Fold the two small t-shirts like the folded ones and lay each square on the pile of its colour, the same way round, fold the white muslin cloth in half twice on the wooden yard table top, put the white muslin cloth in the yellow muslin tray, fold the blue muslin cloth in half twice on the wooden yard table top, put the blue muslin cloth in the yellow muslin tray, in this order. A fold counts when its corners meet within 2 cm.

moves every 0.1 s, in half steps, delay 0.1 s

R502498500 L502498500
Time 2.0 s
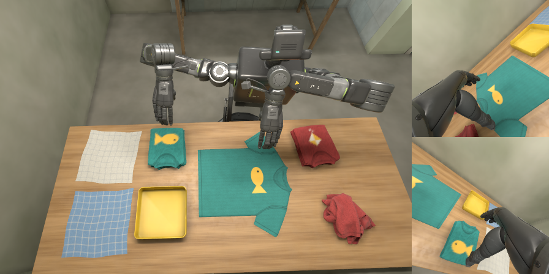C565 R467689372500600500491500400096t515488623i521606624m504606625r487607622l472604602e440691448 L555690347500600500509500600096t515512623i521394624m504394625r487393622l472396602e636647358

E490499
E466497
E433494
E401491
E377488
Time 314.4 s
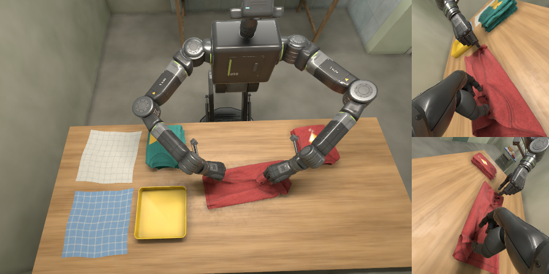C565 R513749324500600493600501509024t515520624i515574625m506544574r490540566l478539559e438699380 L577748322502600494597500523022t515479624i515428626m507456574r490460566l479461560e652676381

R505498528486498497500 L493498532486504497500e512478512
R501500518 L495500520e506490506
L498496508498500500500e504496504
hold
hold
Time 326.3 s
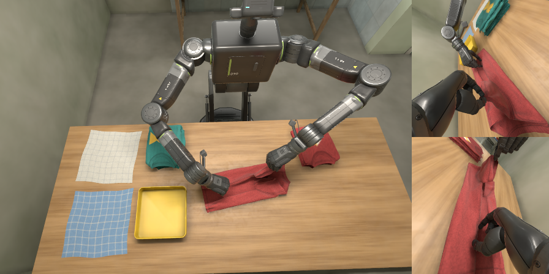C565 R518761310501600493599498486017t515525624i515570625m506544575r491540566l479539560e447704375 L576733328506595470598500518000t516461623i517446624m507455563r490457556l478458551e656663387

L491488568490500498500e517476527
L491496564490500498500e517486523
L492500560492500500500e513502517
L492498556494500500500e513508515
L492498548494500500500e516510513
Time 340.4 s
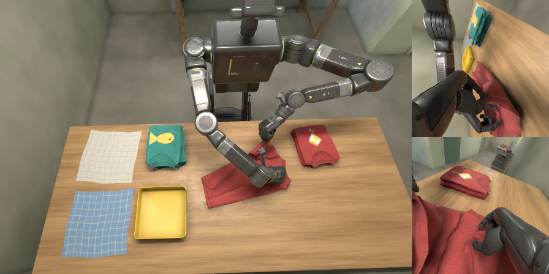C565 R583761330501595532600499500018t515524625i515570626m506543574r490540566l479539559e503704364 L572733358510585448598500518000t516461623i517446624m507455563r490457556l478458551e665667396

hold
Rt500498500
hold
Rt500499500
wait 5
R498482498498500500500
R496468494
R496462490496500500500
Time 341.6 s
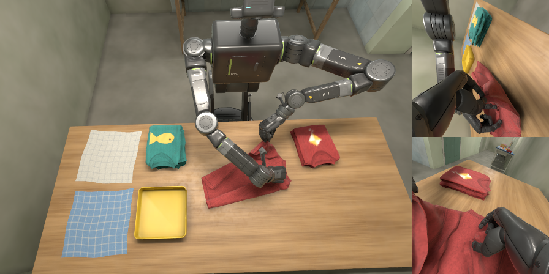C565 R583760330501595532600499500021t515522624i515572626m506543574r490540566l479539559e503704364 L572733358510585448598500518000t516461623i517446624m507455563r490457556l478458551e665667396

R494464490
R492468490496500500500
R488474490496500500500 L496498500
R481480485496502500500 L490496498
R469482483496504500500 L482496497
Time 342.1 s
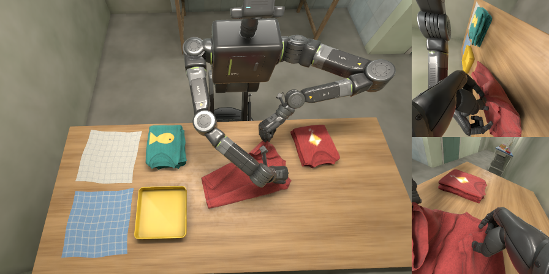C565 R582752327501596529600499500021t515522624i515572626m506543574r490540566l479539559e501699362 L572733358510585448598500518000t516461623i517446624m507455563r490457556l478458551e665667396

R453482480494508500500 L474496493
R441482478494512500500 L470496489502500500500
R431484477496514500500e428490497 L469496487
R427488481498516500500e424488501 L475496485
R425490485498518500500 L487498481502500502500
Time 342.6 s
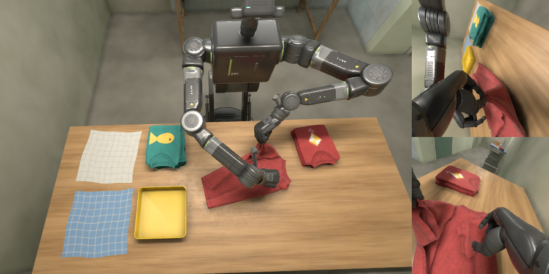C565 R569748320503597524600499491021t515522624i515572626m506543574r490540566l479539559e487697361 L566733355509585449598500518000t516461623i517446624m507455563r490457556l478458551e660666389

R424492487500520500500 L497498478504500502500
R424492487502524498500 L507500472506498502500
R420494489504528498500 L511504464508496502500e496480502
R418496491504530498500 L514508459510496500500
R418496495504530498500 L514508457512496500500
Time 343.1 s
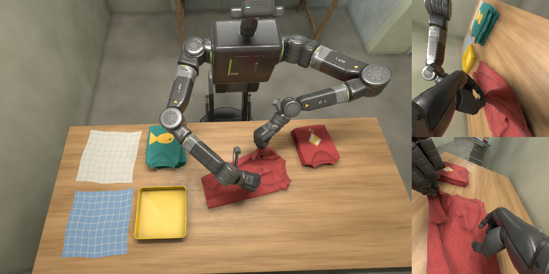C565 R550746316509597524596498471021t515522624i515572626m506543574r490540566l479539559e467696364 L566733348509588453598500519000t516461623i517446624m507455563r490457556l478458551e658664388

R420498497506530498500e427494527 L514514457514496503500
R424498499506532498500e431490529 L514516455514496505500
R428502501506534496500e435494533 L516526453514496505500
R432502503508532494500t500501500 L516530451514496503500e487510483
R436504503508530494500 L516536455512496502500e493534482
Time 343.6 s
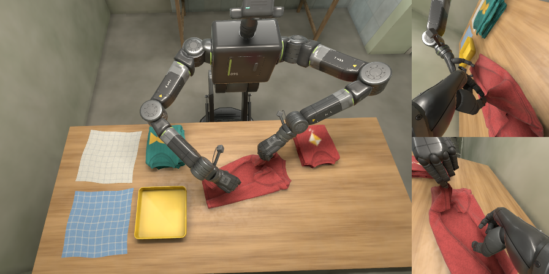C565 R529746315518595524583498444021t515522624i515572626m506543574r490540566l479539559e447695372 L570738336508593465597500523000t516461623i517446624m507455563r490457556l478458551e654660386

R442504504508530494500 L514538459512498504500e495542484
R448502504506528494500 L513534465510500504500e495542486
R454502504506524494500 L511530470508500502500e491534486
R460502504506520492500 L509526474506500500500
R464500505506518492500 L507524478504500500500
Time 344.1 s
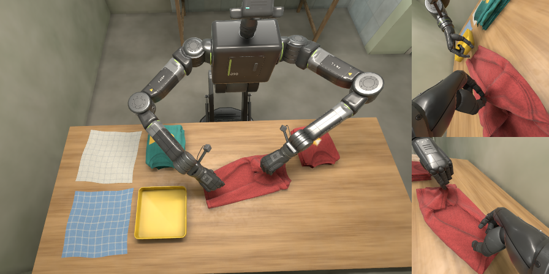C565 R514748316530592524566498425020t515522624i515572626m506543574r490540566l479539559e435695382 L573748326506597475597500524000t516461623i517446624m507455563r490457556l478458551e652670382

R468502505504518494500 L507526482504500502500
R472502505504516496500 L507524484504500502500
R474502505504514494500 L507520486
R478500503502512494500 L504518488502500500500
R486500503502508496500 L502510494
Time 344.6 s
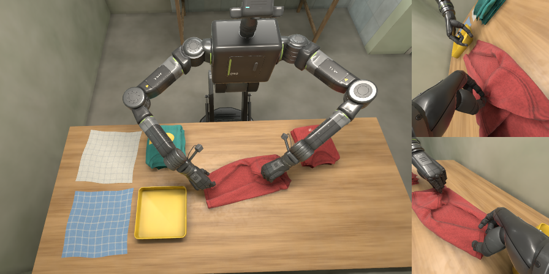C565 R506749317539589523553499415020t515522624i515572626m506543574r490540566l479539559e429695388 L575755321505598479597500524000t516461623i517446624m507455563r490457556l478458551e651676380

R496498502
L502498500
hold
hold
hold
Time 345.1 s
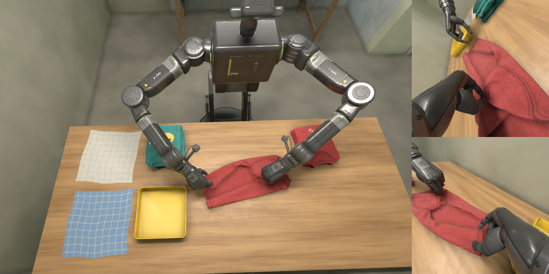C565 R504749317542588523550499413020t515522624i515572626m506543574r490540566l479539559e427695390 L575757319505598480597500524000t516461623i517446624m507455563r490457556l478458551e650678379

hold
R502498502 L502498502
R504498502
hold
L502498502
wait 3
L504494500
L508492498500498500500
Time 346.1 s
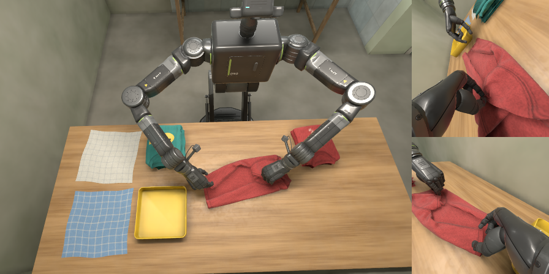C565 R505749317542588523550498414020t515522624i515572626m506543574r490540566l479539559e428695389 L575757319505598480597500524000t516461623i517446624m507455563r490457556l478458551e650678379

L514492497500496500500
L518494495500496500500
L518496493500496500500
L518498493500494500500
L516504493500494500500
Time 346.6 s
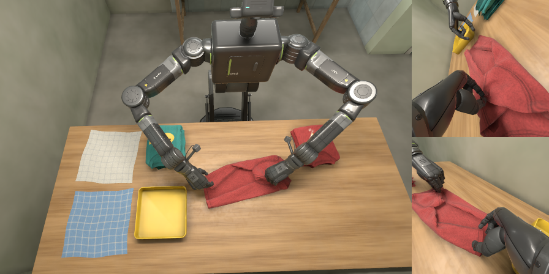C565 R505749317542588523550498414020t515522624i515572626m506543574r490540566l479539559e427695389 L579756318506598480596500527000t516461623i517446624m507455563r490457556l478458551e652678381

L514508493500496500500
L510510496500496500500
L506508498
hold
hold
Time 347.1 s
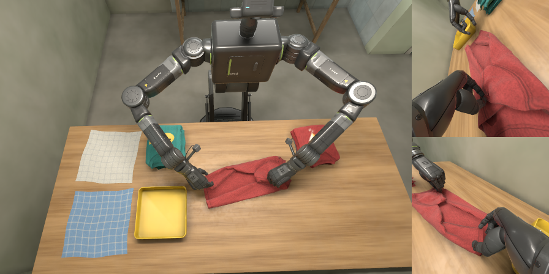C565 R505749317542588523550499413020t515522624i515572626m506543574r490540566l479539559e427695389 L582758316507598480595500531000t516461623i517446624m507455563r490457556l478458551e652679381

L500498502
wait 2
L500500502t501495499i501505499m500500502r500501502l501501501
L500504502t500502501i500497501m500502504r500502506l501501503
Lt500507501i499492501m499501507r500501506l501503506e496496496
Lt499508501i498491501r500501508l501502506
Lm500500503r500501505
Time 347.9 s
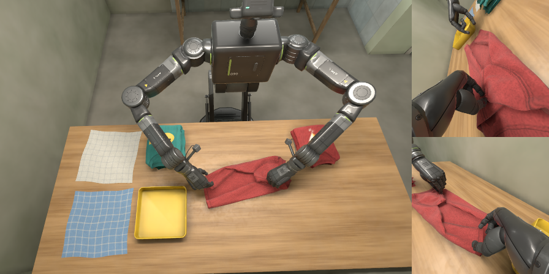C565 R505749317542588523550499414020t515522624i515572626m506543574r490540566l479539559e427695389 L582759316507598480595500531002t515465624i516441625m506456569r490459561l479460556e652680381

Lm500500502l500500502
L502498502t500504500i500496500m500500502r500500501l500500502
Lt500503500m500500502l500500501
Lm500500502
Lt500503500i499497500m500500502
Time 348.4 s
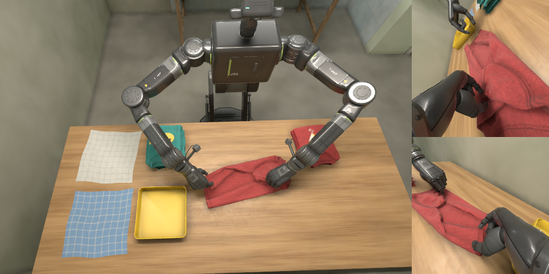C565 R505749317542588523550498414020t515522624i515572626m506543574r490540566l479539559e427695389 L582759316507598480595500531012t515472624i515434625m506456573r490460566l479461559e652679381

Lt500503500
Li500498500
L500498500
Lt500503500i500497500
hold
L502498502i500497500
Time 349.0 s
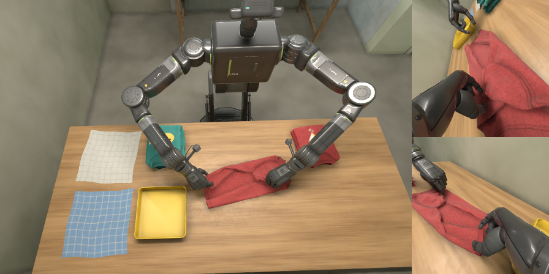C565 R505749317542588523550499413020t515522624i515572626m506543574r490540566l479539559e427696389 L582759316507598480595500531016t515475624i515431625m506456574r490460566l479461559e652679381

hold
hold
L500498502
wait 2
L500482498502498500500
L500466494
L500456490502496502500
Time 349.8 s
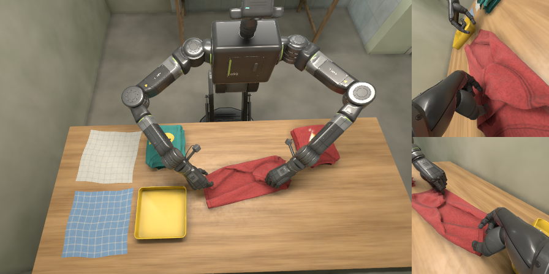C565 R505749317542588523550499414020t515522624i515572626m506543574r490540566l479539559e427696389 L582758315507598481595499531020t515477624i515429625m506456574r490460566l479461559e652679381

L502464492504496502500
L500472492506494502500
L498480490504492502500
L492484490504490502500
R500498502498502502500 L484486489506488502500
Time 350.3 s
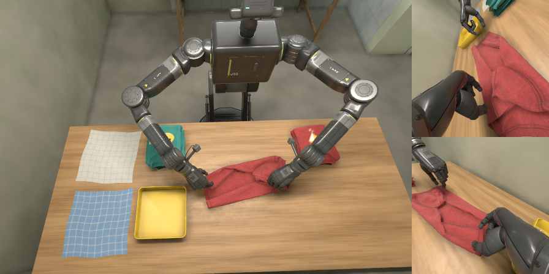C565 R505749317542588523550499414020t515522624i515572626m506543574r490540566l479539559e427696389 L582750313506599485593500536020t515477624i515429625m506456574r490460566l479461559e652676380

L476488489506484502500
R500498502 L466488489506480502500e467476479
R500500502500502502500 L457486486506476502500e457464476
R498500502500504502500 L447486486506472504500
R498498502498504502500 L439488486506468504500
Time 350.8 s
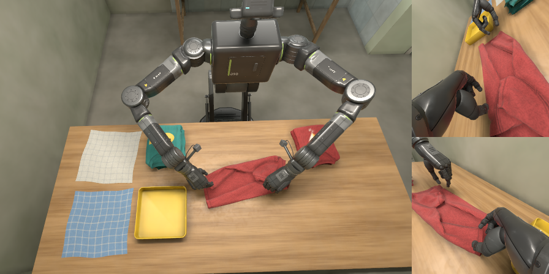C565 R505749317541589521549499413020t515522624i515572626m506543574r490540566l479539559e427695390 L574747309506599491586500550020t514477624i515429625m506456574r490460566l479461559e644671376

R498498502498504502500 L431490485506466504500
R498500502498504502500 L425490485504464506500e425480469
R498500502500504502500 L423492483504462506500e425488473
R500500502500504502500 L425494483504464506500
R500500504500504502500 L429496483504466506500e431508479
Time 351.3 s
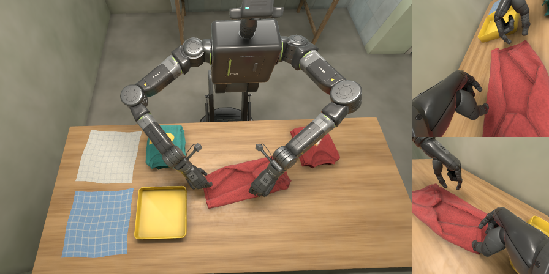C565 R504750317540590519546498411020t515522624i515572626m506543574r490540566l479539559e426694390 L555745305503600498567500574020t514477624i515429625m506456574r490460566l479461559e626664369

R500502504498504502500 L433496485504466506500e441524482
R500502502498504500500 L437498485504466508500e449536484
R500504502500504500500 L439502486502468508500e443532486
R498502502500504502500 L443504486500470506500
R498502502 L442504488500470506500
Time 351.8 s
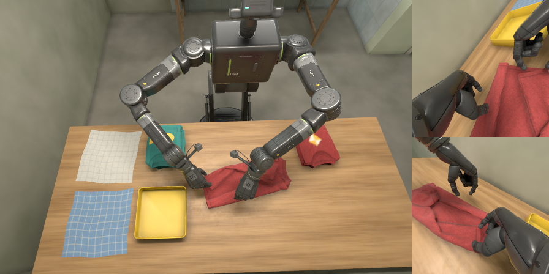C565 R503751317540590517542498409020t515522624i515572626m506543574r490540566l479539559e426694391 L537745301497600502541500591020t515477624i515429625m506456574r490460566l479461559e610670364

R498504502500502502500 L444506488500472506500
R500506500500504500500 L448506490500474504500
R500506500 L452508490500476504500e438534500
R500504502 L456506490498478504500e448542502
R500504502498502502500 L460508492498478504500e450546504
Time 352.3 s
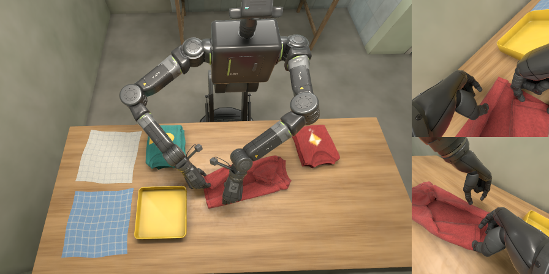C565 R502753316540590516540499408020t515522624i515572626m506543574r490540566l479539559e426694391 L522747297492600501518500598020t515477624i515429625m506456574r490460566l479461559e594675363

R500504502 L462508492498480504500e448542508
R500502502500502500500 L464508495500482504500e449540512
R500502502500502500500 L468506495500484502500e447538514
R500502502 L470506495498486502500e445536514
R500502500500502500500 L472506495498486502500e447530520
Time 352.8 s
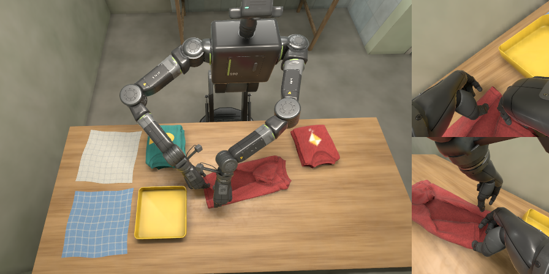C565 R502754316540590515538498408020t515522624i515572626m506543574r490540566l479539559e426695392 L511750295489599500500500600020t515477624i515429625m506456574r490460566l479461559e581686366

R500502500 L476506497498486502500e449528520
L486504499
L496500502
hold
hold
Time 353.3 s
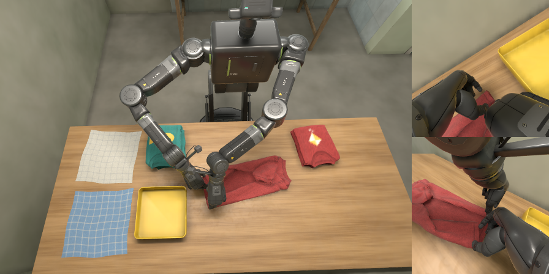C565 R501755316540590515537498407020t515522624i515572626m506543574r490540566l479539559e426695392 L506752293488599498491501600020t515477624i515429625m506456574r490460566l479461559e572691369

hold
hold
R502500502 L502502502
R502502502 L502506502500498500500
R502506502 L502510502
R502506502 L504512502500498500500e492520508
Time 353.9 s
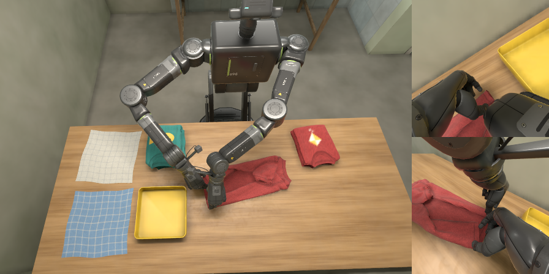C565 R501756316540590515537498407020t515522624i515572626m506543574r490540566l479539559e426695391 L506753293488599498491501600020t515477624i515429625m506456574r490460566l479461559e571692369

R502508502498500500500 L504516504500496500500
R502510502 L504518504
R502512504 L502518502
R502512502 L504518502500498502500
R502510502 L502516502
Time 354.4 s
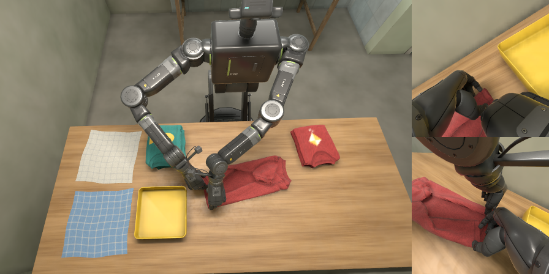C565 R501759316540590514538498407020t515522624i515572626m506543574r490540566l479539559e426697392 L506758293489599498489501599020t515477624i515429625m506456574r490460566l479461559e569696371

R502510502 L502514502
R502508502 L502510504
R502508502e502498498 L504508504
R502504502 L504506502
R502502502 L502504502
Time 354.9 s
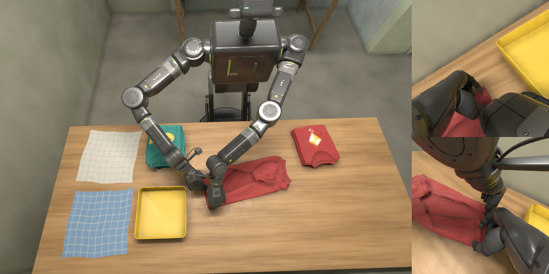C565 R501762316540590514537498407020t515522624i515572626m506543574r490540566l479539559e427697391 L506762293488599498488501599020t515477624i515429625m506456574r490460566l479461559e568698372

R502504502 L502502504
L502500504
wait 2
R502502502
hold
Li499500500
